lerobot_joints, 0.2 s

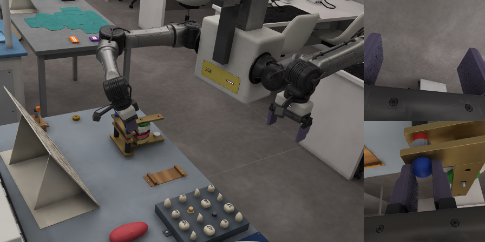R joints 90 19 -98 84 -68 87 -105, 509 -34 132, -36 9 -93, -21 -98 -1, 21. L joints 13 131 -13 118 128 -75 13, 333 474 346, 0 0 -100, 0 -100 0, 94. Torso joints 344. Base. Camera 1303 960 948, -62 -58 -52, -73 67 13
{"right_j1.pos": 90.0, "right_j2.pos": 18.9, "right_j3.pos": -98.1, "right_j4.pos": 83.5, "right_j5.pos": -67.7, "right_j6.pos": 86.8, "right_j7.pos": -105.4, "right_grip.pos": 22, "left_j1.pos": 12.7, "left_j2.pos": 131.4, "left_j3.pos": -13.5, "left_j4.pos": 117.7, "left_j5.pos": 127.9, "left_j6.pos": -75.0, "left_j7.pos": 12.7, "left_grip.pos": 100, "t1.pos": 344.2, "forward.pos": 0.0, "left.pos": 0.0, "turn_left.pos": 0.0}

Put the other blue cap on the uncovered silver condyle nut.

{"right_j1.pos": 89.9, "right_j2.pos": 18.9, "right_j3.pos": -98.1, "right_j4.pos": 83.4, "right_j5.pos": -67.8, "right_j6.pos": 86.7, "right_j7.pos": -105.5, "right_grip.pos": 35, "left_j1.pos": 12.7, "left_j2.pos": 131.4, "left_j3.pos": -13.5, "left_j4.pos": 117.6, "left_j5.pos": 128.0, "left_j6.pos": -75.1, "left_j7.pos": 12.7, "left_grip.pos": 100, "t1.pos": 344.0, "forward.pos": 0.0, "left.pos": -0.2, "turn_left.pos": 0.0}
